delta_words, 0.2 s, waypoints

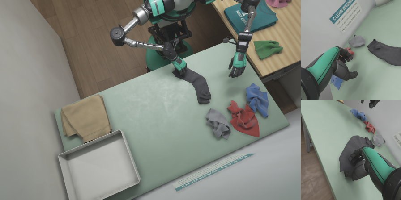R 190 1182 591, 3 100 -1, 86 -3 -51, 34, tips 15 22 124, 21 71 125, 4 71 125, -12 72 122, -28 74 109. L 491 1055 504, -3 98 -20, 10 20 97, 45, tips 15 -17 125, 21 -77 125, 4 -76 125, -12 -77 122, -28 -79 110. Base. Camera 1206, -2 96 29, 100 2 0

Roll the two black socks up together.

R left 1 down 10 tipaway 0 close 5t500504500i500498500m500499500r500494500l500494500 L right 0 open 1t500500500i500500499m500500500r500500500l500500500
